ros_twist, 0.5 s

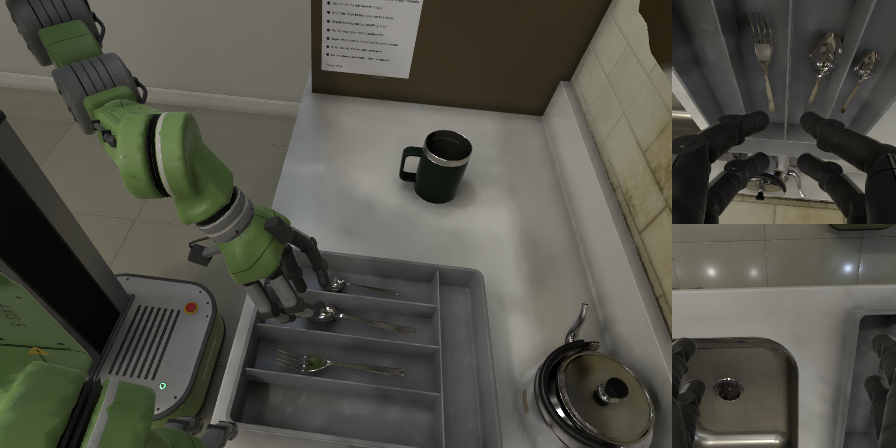R 528 -458 171, 0 0 -100, 0 100 0, 126, tips 18 -74 147, 18 74 147, -18 74 147, -18 -74 147. L 599 -207 151, 55 -5 -84, 1 100 -6, 22, tips 19 19 147, 18 -19 147, -18 -19 147, -18 19 147. Camera 650 -479 646, -5 62 -78, 99 12 4

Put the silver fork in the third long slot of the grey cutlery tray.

right_twist: {linear: {x: 0.001, y: -0.001, z: -0.001}, angular: {x: 0.00, y: 0.00, z: 0.00}}
right_gripper: {position: 0.126}
right_thumb: {thumb_x: 0.000, thumb_y: 0.000, thumb_z: 0.000}
right_index: {index_x: 0.000, index_y: 0.000, index_z: 0.000}
right_middle: {middle_x: 0.000, middle_y: 0.000, middle_z: 0.000}
right_ring: {ring_x: 0.000, ring_y: 0.000, ring_z: 0.000}
left_twist: {linear: {x: -0.003, y: 0.001, z: 0.000}, angular: {x: 0.00, y: 0.00, z: 0.00}}
left_gripper: {position: 0.022}
left_thumb: {thumb_x: 0.000, thumb_y: 0.000, thumb_z: 0.000}
left_index: {index_x: 0.000, index_y: 0.000, index_z: 0.000}
left_middle: {middle_x: 0.000, middle_y: 0.000, middle_z: 0.000}
left_ring: {ring_x: 0.000, ring_y: 0.000, ring_z: 0.000}
